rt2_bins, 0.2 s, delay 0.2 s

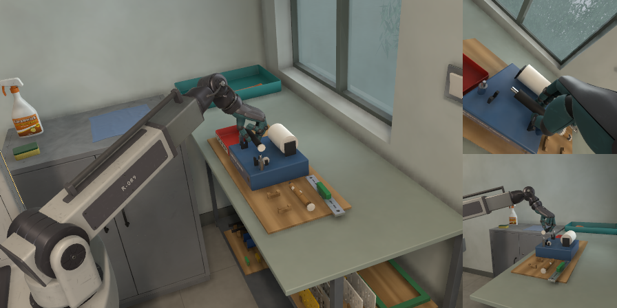R 651 310 153, 0 -1 -100, 100 -4 0, 13, tips 16 35 121, 23 63 122, 7 63 123, -8 28 65, -16 31 57. Camera 218 -816 787, 26 83 -49, 93 -36 -11

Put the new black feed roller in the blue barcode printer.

0 128 130 119 126 128 128 255 128 128 128 128 128 128 128 128 128 128 128 128 128 128 128
